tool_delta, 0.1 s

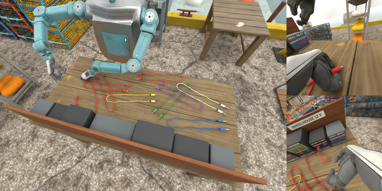R -574 689 582, 80 57 -21, -56 56 -61, 14, tips 17 26 106, 17 68 107, 6 43 74. L -497 855 701, -23 89 39, 87 0 50, 14, tips 17 -26 106, 18 -68 108, 6 -44 74. Base. Camera 1672, -2 86 51, 100 3 0

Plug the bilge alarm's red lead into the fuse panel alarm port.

R500500500500500500500t500500500i500500500m500500500 L499500501500500500493t500496500i500504500m500500499 B500500500
